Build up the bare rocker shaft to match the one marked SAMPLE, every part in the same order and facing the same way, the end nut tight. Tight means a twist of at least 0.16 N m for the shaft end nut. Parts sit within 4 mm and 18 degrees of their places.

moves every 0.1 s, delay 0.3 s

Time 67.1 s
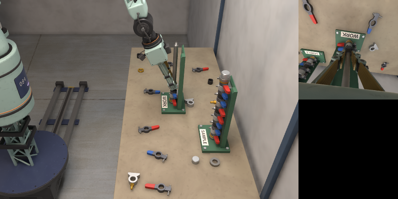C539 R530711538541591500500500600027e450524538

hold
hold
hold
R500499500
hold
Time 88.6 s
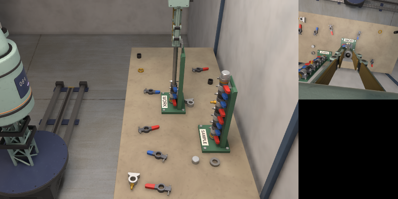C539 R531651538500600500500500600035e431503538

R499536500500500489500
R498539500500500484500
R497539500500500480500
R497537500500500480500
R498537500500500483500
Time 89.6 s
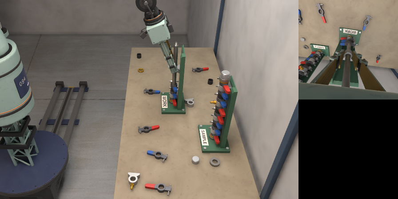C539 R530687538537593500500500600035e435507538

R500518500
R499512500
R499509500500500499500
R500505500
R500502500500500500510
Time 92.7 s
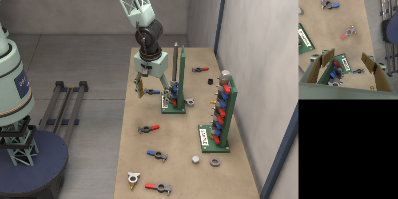C539 R506710507504600509408500539116e446523512

R495518477495475499500
R496520480496483499500
R496522483497491500500
R498519489497496500500
R499515494
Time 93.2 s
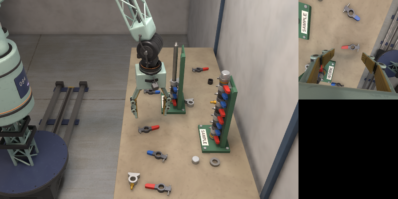C539 R503720493500600502401500484116e450530505

R500509498
R500505499499501499500
R500503500
hold
hold
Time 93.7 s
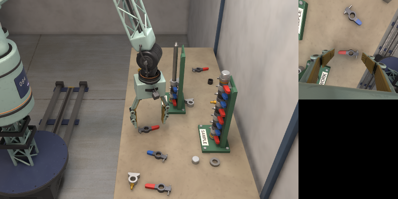C539 R502728489500600500402500478116e453537502

R499504501
R499510501
R499516501
R500518501
R501515500
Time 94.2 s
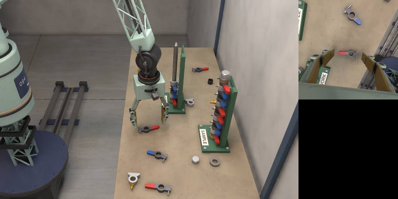C539 R502730489500600500402500479116e454537502

R500510500
R499506500
R500504500
R500502500
hold
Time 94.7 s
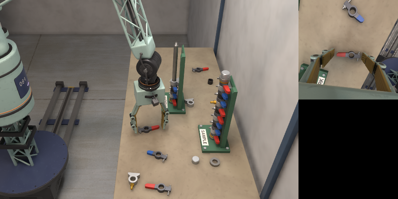C539 R502737489500600500402500479116e457544501

R500499500500500500479
hold
hold
hold
hold
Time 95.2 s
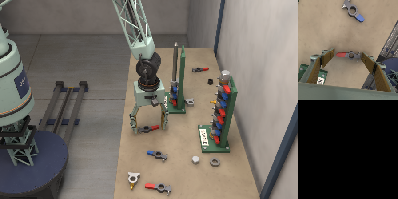C539 R502738489500600500402500479111e458544501

hold
R500500500500500500493
R500500500500500500504
hold
hold
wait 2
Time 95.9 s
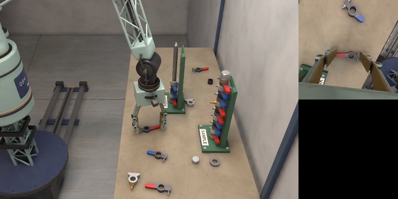C539 R502737489500600500402500479100e458544501

hold
R500494500
R500486501
R500472503
R501461506500502500500
R503449511500509501500
R503442516501517501500
R503439519501527502500
R504438519501534501500
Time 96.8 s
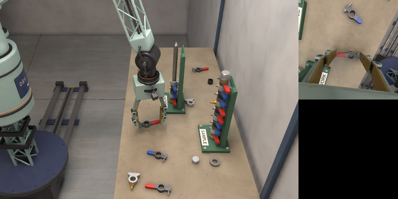C539 R502727490501600499402501480100e453536503

R505440519501536501500
R504441519501536501500
R505440519501537501500
R506440520501537501500
R508442522501536501500
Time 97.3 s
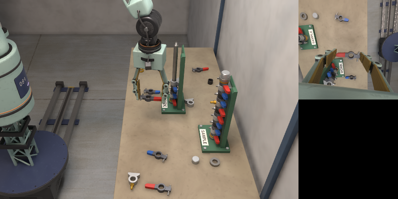C539 R504696499501600499404502529100e438514513

R510443523501536501500
R514445526501535501500
R518449527501534501500
R523459529501531501500
R527468529501527501500
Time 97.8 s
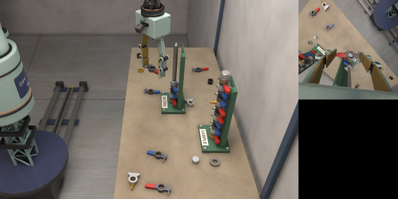C539 R507666510501600499443502582100e423498523

R530478528501520500500
R531487526501514500500
R529496523501509499500
R525501519501505499500
R518502514
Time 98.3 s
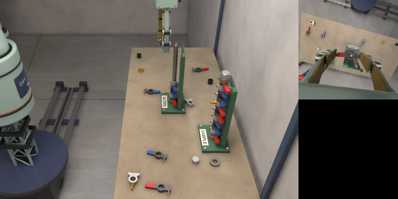C539 R519645525499600499491501600100e421495532

R513503509
R508503505
R504500502
R502500501
hold
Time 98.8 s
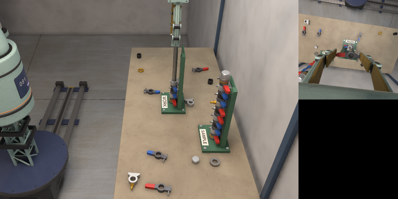C539 R530645534499600499500501600100e429501536

hold
hold
R499504500
R499509500
R500513500
